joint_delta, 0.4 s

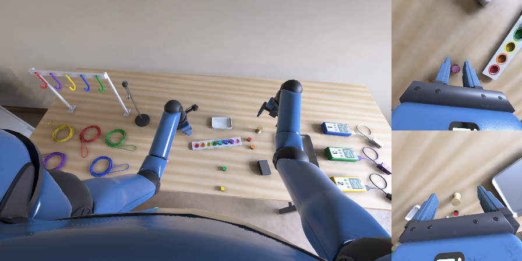R joints 5 40 57 2 -95 -161, 668 -261 82, 4 4 -100, -41 -91 -5, 94. L joints -3 14 87 12 -91 130, 557 143 23, 16 -21 -96, -81 -59 0, 31. Torso joints 693. Camera 97 13 803, 51 10 -85, 19 -98 0

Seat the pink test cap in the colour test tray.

R500500499500500500500 L500501498500501500469
